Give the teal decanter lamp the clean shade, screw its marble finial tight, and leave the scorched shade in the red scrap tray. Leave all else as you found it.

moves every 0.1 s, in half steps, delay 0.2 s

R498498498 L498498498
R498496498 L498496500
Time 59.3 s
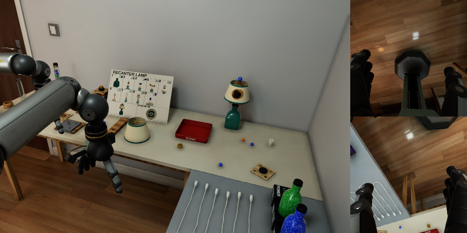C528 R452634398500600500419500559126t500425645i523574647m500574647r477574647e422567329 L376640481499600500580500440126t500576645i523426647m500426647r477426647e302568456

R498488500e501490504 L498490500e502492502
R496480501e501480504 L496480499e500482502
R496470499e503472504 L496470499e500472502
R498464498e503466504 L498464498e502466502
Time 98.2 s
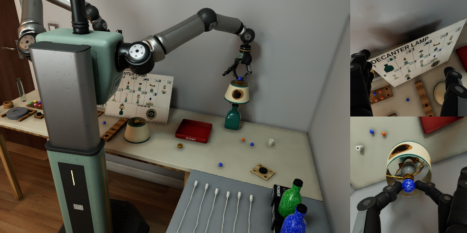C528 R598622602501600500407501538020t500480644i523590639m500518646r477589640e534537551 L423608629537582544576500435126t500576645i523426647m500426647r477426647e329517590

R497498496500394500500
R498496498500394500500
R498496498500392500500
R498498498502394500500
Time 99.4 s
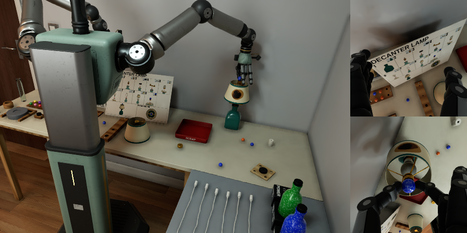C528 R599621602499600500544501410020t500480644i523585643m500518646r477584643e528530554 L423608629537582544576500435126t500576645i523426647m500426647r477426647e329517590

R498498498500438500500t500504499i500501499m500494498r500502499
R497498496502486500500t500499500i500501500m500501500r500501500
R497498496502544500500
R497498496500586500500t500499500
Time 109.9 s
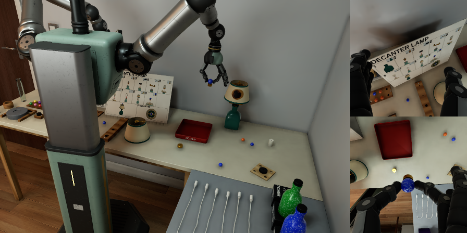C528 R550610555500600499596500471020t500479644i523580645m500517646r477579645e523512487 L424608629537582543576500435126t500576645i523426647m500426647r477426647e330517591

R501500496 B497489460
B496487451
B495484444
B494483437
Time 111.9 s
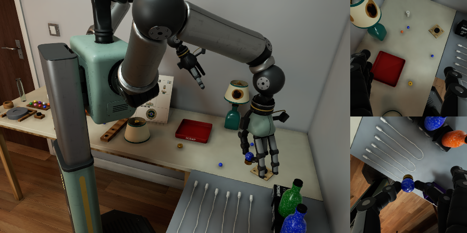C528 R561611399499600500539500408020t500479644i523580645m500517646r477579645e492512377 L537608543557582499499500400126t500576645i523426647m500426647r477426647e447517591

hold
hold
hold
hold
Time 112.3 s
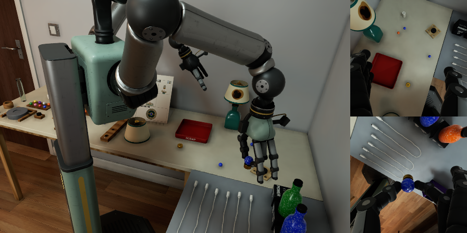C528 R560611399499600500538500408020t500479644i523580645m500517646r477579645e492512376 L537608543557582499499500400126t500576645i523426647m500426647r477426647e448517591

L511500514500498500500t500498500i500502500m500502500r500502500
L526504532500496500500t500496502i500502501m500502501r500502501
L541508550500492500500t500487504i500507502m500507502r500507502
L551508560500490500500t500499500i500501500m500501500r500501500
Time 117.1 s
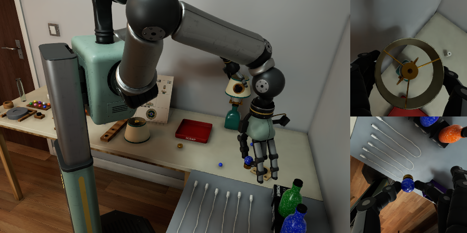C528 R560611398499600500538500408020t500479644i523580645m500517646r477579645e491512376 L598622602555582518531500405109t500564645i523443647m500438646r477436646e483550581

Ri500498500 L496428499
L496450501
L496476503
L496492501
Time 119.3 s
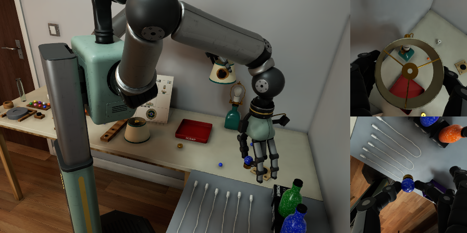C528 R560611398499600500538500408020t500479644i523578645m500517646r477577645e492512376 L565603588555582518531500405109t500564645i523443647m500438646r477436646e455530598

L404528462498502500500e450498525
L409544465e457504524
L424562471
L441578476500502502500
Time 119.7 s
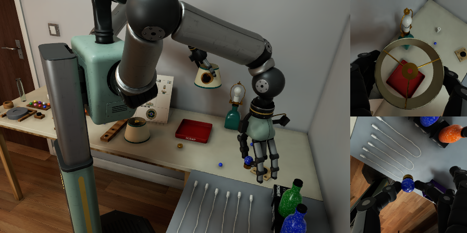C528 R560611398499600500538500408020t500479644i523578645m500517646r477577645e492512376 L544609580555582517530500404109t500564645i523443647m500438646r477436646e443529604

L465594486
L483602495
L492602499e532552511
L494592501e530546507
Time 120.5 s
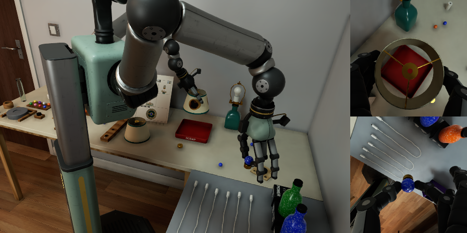C528 R560611398499600500538500408020t500479644i523578645m500517646r477577645e492512376 L535645577555582517529500404109t500564645i523443647m500438646r477436646e450546609

L498498500
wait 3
L498498500t500492501m500508501
hold
hold
L498520500
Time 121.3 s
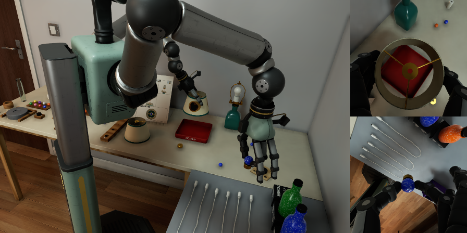C528 R560611398499600500538500408020t500479644i523578645m500517646r477577645e492512376 L536646576555582517529500404109t500565645i523443647m500439646r477436646e450547610

L500546502e510546510
L501576506e515574514
L501596508
L499600506e512582508
L498596502e507586507
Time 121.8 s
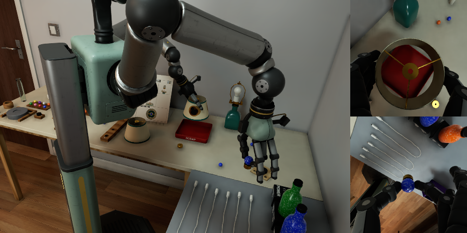C528 R560611398499600500538500408020t500479644i523578645m500517646r477577645e492512376 L536658577555582517529500404109t500565645i523443647m500439646r477437646e453560612

L496584503e505572503
L496566503
L496546501
L498528498
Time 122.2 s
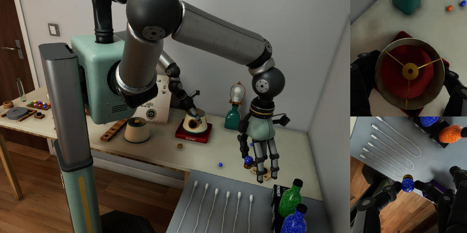C528 R560611398499600500538500408020t500479644i523578645m500517646r477577645e492512376 L537678578555582516529500404109t500565645i523443647m500439646r477437646e454575612

L498514498
hold
L496500501
hold
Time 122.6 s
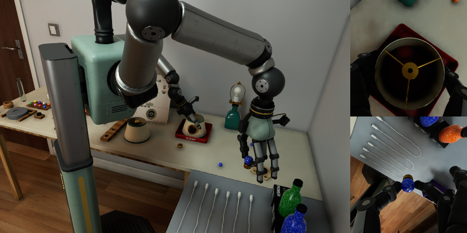C528 R560611398499600500538500408020t500479644i523578645m500517646r477577645e492512376 L537684577555582516529500404109t500565645i523443647m500439646r477437646e455577612

hold
L498502500
L498504500t500493501m500505501r500505501
Lt500498500m500502500r500502500
L496502501t500501500m500499500r500499500
Li500499500
Li500498500m500499500r500499500
L498498502t500501500m500499500r500499500
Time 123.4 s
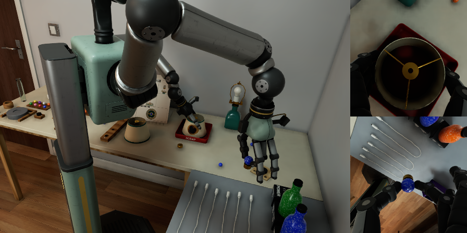C528 R560611398499600500538500408020t500479644i523578645m500517646r477577645e492512376 L537684577555582516529500404111t500567644i523443647m500438646r477435646e455578612

L498494500t500502500i500496500m500497500r500497500
L498480500t500506500i500491500m500493500r500494500
L498462500t500506501i500488500m500493501r500494501
L498440500t500504501r500497501
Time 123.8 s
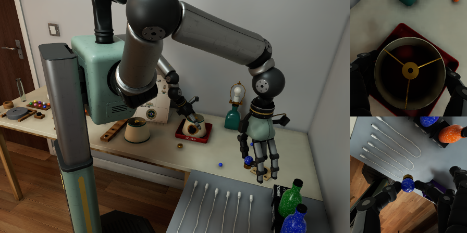C528 R560611398499600500538500408020t500479644i523578645m500517646r477577645e492512376 L537683577555582516529500404116t500569644i523440647m500435646r477433646e455577612

L498422498t500501501
L496412490500502500500
L490416479500504500500t500499500
L480446455500510500500
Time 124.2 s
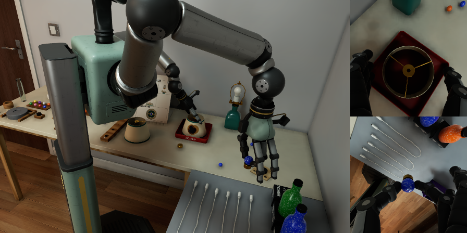C528 R560611398499600500538500408020t500479644i523578645m500517646r477577645e492512376 L537669577555582516529500404126t500573645i523429647m500429647r477428647e452568613

L471482430500516500500e518482489
L468512424500518500500e528504487
L474524432500514500500i500500499
L479524449500512500500
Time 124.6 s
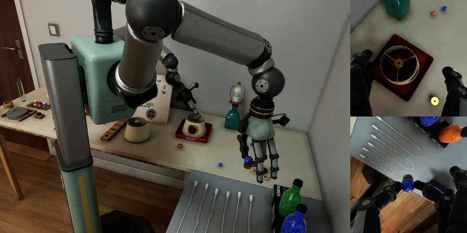C528 R560610398499600500538500408020t500479644i523578645m500517646r477577645e492512376 L532661566556582511520500402126t500572645i523429647m500429647r477428647e454564611

L484514466500508500500
L489506484i500499500
hold
hold
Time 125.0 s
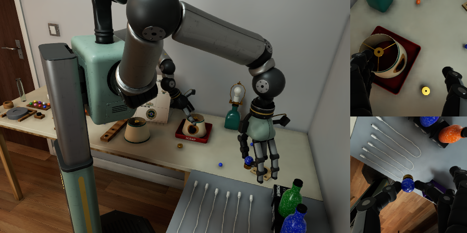C528 R560611398499600500538500408020t500479644i523578645m500517646r477577645e492512376 L528665556557582507512500401126t500572645i523430646m500429647r477428647e458567610

hold
B498500503
B493499513
B485496528
B478494542
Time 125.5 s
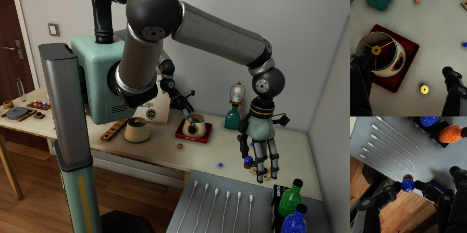C528 R561611399499600500539500408020t500479644i523578645m500517646r477577645e492512376 L527665556557582508513500401126t500572645i523429647m500429647r477428647e455567609

L493496497 B471493553
B466492563
B464490569
B463489572
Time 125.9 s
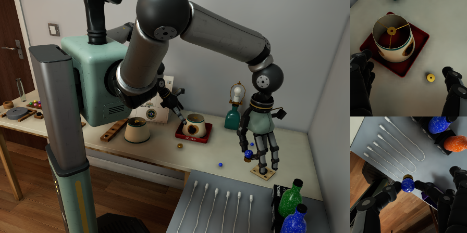C528 R562611410499600500551500414020t500479644i523578645m500517646r477577645e498512378 L508665561555582515527500404126t500572645i523429647m500429647r477428647e426567603

B462489572
B463490571
B467491563
B471493555
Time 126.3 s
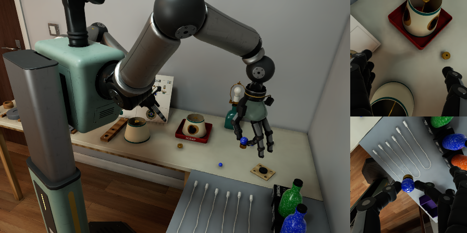C528 R563611428499600499569500427020t500479644i523578645m500517646r477577645e507512383 L476665563551582527547500412126t500572645i523429647m500429647r477428647e387567587

B477495543
B483496532
B492498516
hold
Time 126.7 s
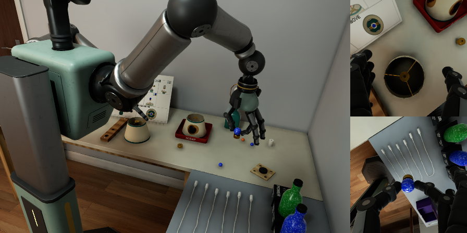C528 R560610440499600499579500439020t500479644i523578645m500517646r477577645e512512387 L454665561546582535560500420126t500572645i523429647m500429647r477428647e365567572

hold
hold
hold
hold
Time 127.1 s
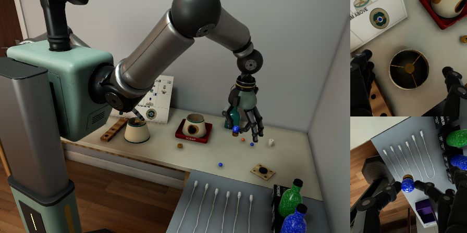C528 R560611442499600499580500440020t500479644i523578645m500517646r477577645e512512388 L452666561545582535561500421126t500572645i523429647m500429647r477428647e364567571

hold
hold
hold
L500514500
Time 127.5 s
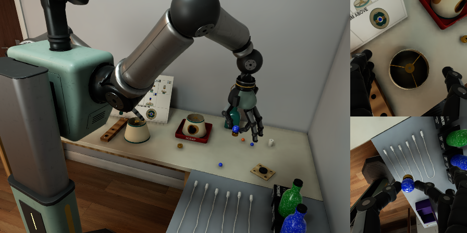C528 R560611441499600500580500440020t500479644i523578645m500517646r477577645e512512387 L452665560545582535561500421126t500572645i523429647m500429647r477428647e364567571

L504530499t500498500i500502500r500502500
L506542499t500496500i500505500m500504499r500505500
L504550499t500496500
L502552498
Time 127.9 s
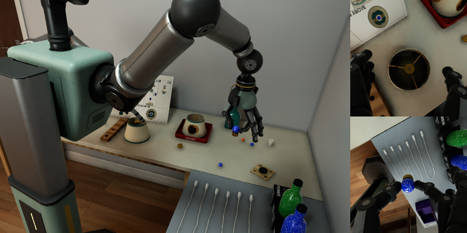C528 R560611442499600499580500440020t500479644i523578645m500517646r477577645e512512387 L453671561545582535561500421123t500571645i523431647m500430647r477431647e365571571

L500546498t500497501i500501500m500499500
L498538498t500501500m500501500
L496530499t500499500i500501500m500502500r500501500
L496518499t500496501i500503501m500505501r500503501
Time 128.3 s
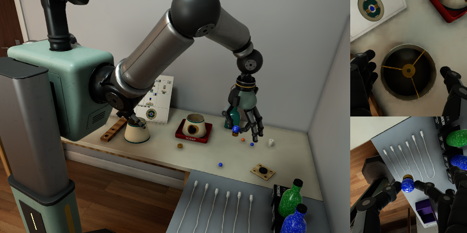C528 R560611442499600499580500440020t500479644i523578645m500517646r477577645e512512387 L454680560545582535561500421118t500568645i523434647m500432646r477434647e367578571

L498508498t500498500i500503500m500502500r500503500
Lt500495500i500505500m500505500r500505500
Lt500493499i500508499m500507499r500499499
Lt500499500i500510500m500510500
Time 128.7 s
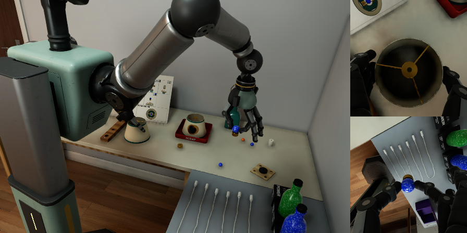C528 R560611441499600499580500440020t500479644i523578645m500517646r477577645e512512387 L454684560545582535561500421112t500566645i523437647m500436647r477435647e367580571

Li500498500m500500501r500502501
Lt500496502i500497501m500502502r500504501
Lt500490502i500498500m500502501r500506501
Lt500490502i500502500m500504501r500505501
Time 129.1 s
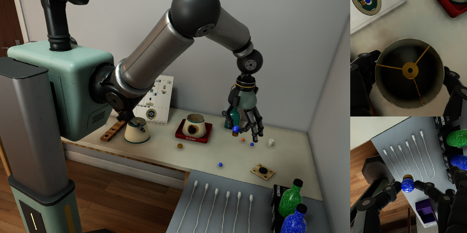C528 R560611442499600499580500440020t500479644i523578645m500517646r477577645e512512387 L454684560545582535561500421111t500567645i523442647m500438646r477435647e367580571

L498496500t500490501i500504500m500506500r500507501
L498488500m500507501r500508501
L498478500
L498470498m500507501
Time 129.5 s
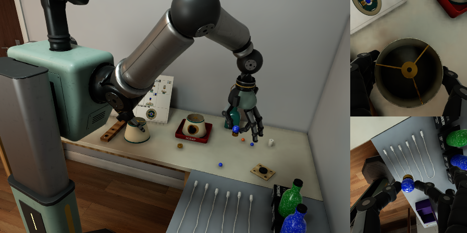C528 R560611442499600499580500440020t500479644i523578645m500517646r477577645e512512387 L454683560545582535561500421108t500564645i523443647m500438646r477436647e367580571

L498462498
L498446500
L498428500e500448502
L500416498
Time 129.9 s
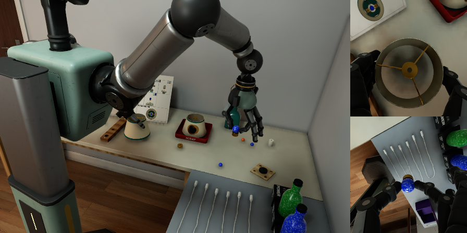C528 R560611442499600499580500440020t500479644i523578645m500517646r477577645e512512387 L453675560545582535561500421108t500564645i523444647m500438646r477437646e366575571

L500412498
L498414500
L498422500
L498440498
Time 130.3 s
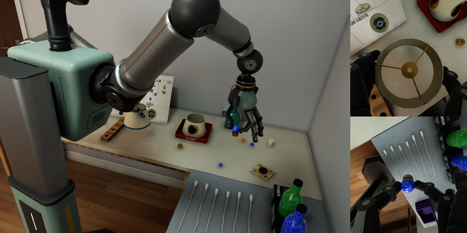C528 R560611441499600499580500440020t500479644i523578645m500517646r477577645e512512387 L454657560545582535561500421108t500564645i523444647m500438646r477437646e364561570

L498458500
L498478500
hold
hold
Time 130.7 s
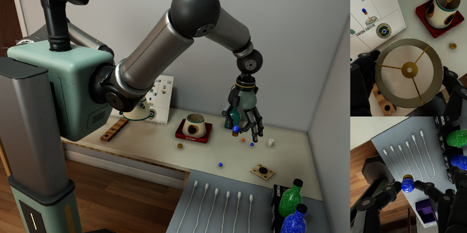C528 R560611441499600499580500440020t500479644i523578645m500517646r477577645e512512387 L454647560545582535561500421108t500564645i523444647m500438646r477437646e363555569

L498498498
hold
B502500497
B507501487
B514502472
B522502457
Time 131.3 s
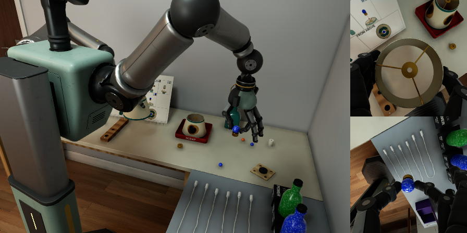C528 R560610440500600500579500439020t500479644i523578645m500517646r477577645e512512387 L455647560546582535560500420108t500564645i523444647m500438646r477437646e365555571

B529502447
B534503438
B536503431
B537502427
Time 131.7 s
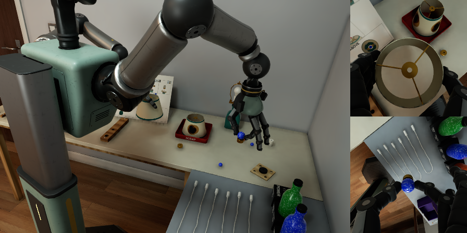C528 R563611427499600499569500427020t500479644i523578645m500517646r477577645e507512382 L479647562550582527547500412108t500564645i523444647m500438646r477437646e391555586

B538502427
B537502430
B533502437
B528502445
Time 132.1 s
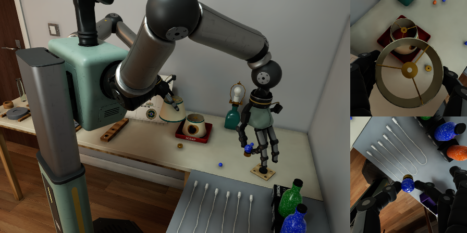C528 R564611408499600500552500414020t500479644i523578645m500517646r477577645e499512376 L510647558555582516527500404108t500564645i523444647m500438646r477437646e430555601

B522502457
B516502470
B508501485
hold
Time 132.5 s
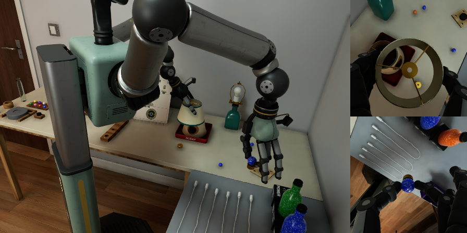C528 R562611396499600500539500408020t500479644i523578645m500517646r477577645e493512373 L530647552556582508514500401108t500564645i523444647m500438646r477437646e456555605

hold
hold
hold
hold
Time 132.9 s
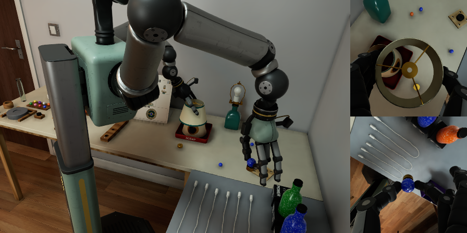C528 R561610396499600500539500408020t500479644i523578645m500517646r477577645e493512373 L530647552557582508513500401108t500564645i523444647m500438646r477437646e457555606

L498478500
L496450501
R494496499 L496422501
L498402498
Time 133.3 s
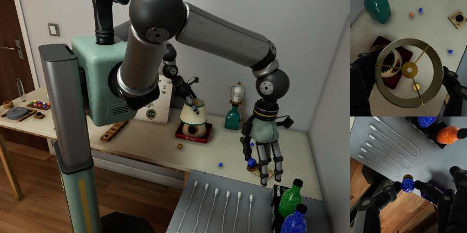C528 R562611396499600500539500408020t500479644i523578645m500517646r477577645e493512373 L531642552557582508513500401108t500564645i523444647m500438646r477437646e456552605

L502392502e470434489
L512394510500498500500e470440489
L531404525500494500500e478456490
L550416540500492500500e490468488
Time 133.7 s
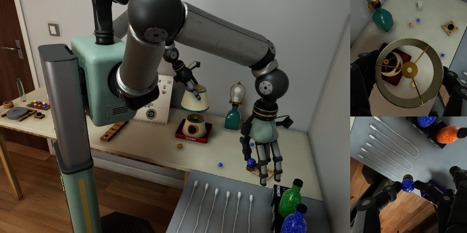C528 R562611396499600500539500408020t500479644i523578645m500517646r477577645e493512373 L532621553557582508513500401108t500564645i523444647m500438646r477437646e450539604

L566438551500490500500e506482487
L577452559500488500500e520490484
L580468563500488500500e531498482
L582478563500488498500
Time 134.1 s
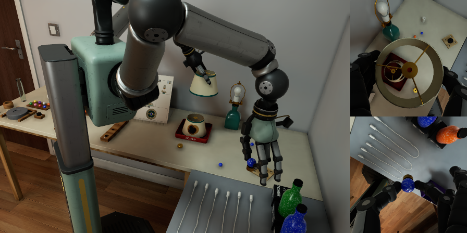C528 R562611396499600500539500408020t500479644i523578645m500517646r477577645e493512374 L546606563556582512521500402108t500564645i523444647m500438646r477437646e450534601

L584486564500486498500
L582490565502486500500
L582490565502486500500
L584492564502488498500
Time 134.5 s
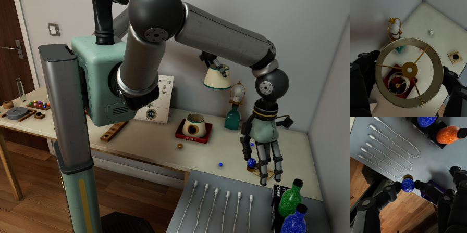C528 R562611396499600500539500408020t500479644i523578645m500517646r477577645e493512373 L565603577554582517530500405108t500564645i523444647m500438646r477437646e460535595

L582494565502488498500
L573496558500488498500
L552502542500490498500
L531508525502494498500
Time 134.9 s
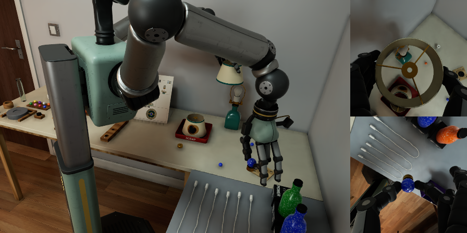C528 R562611396499600500539500408020t500479644i523578645m500517646r477577645e493512373 L584602590552582522539500408108t500564645i523444647m500438646r477437646e473539586

L510506512
L499500504
hold
hold
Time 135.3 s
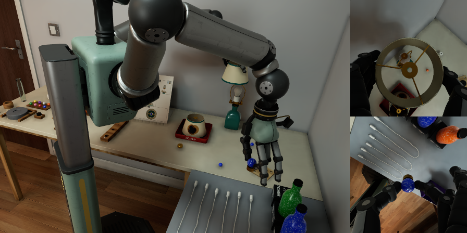C528 R562611396499600500539500408020t500479644i523578645m500517646r477577645e493512373 L589603594552582524541500409108t500564645i523444647m500438646r477437646e476541583

L512502512
L529508525
L538522534
L539538536
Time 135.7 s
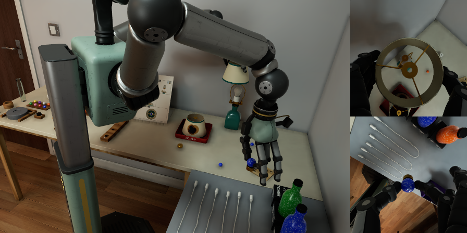C528 R562611396499600500539500408020t500479644i523578645m500517646r477577645e493512373 L592604596552582524541500409108t500564645i523444647m500438646r477437646e479543581

L524552522
L506564509
L494568503
L492566503
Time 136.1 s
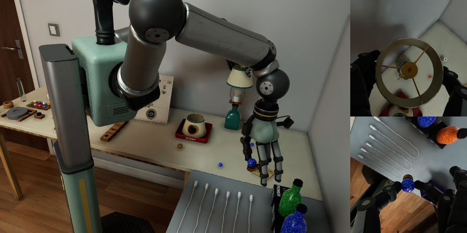C528 R562611396499600500539500408020t500479644i523578645m500517646r477577645e493512373 L598615601552582523541500409108t500564645i523444647m500438646r477437646e485552576

L496552501
L498540498
L498530498
L496522499
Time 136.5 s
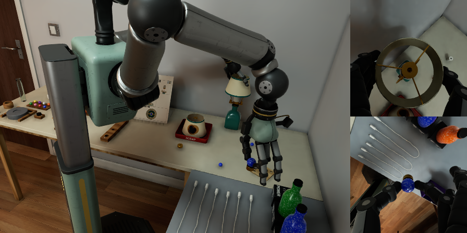C528 R562611396499600500539500408020t500479644i523578645m500517646r477577645e493512373 L598628601552582524541500409108t500564645i523444647m500438646r477437646e486558579

L494514499
L494502501
hold
hold
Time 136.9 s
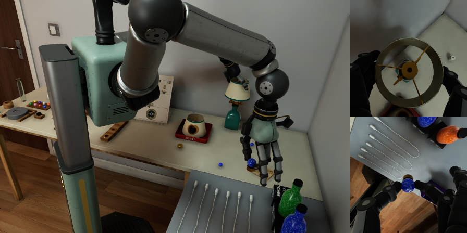C528 R562611396499600500539500408020t500479644i523578645m500517646r477577645e493512373 L598631601552582524541500409108t500564645i523444647m500438646r477437646e486560579

hold
Rm500480492
hold
hold
hold
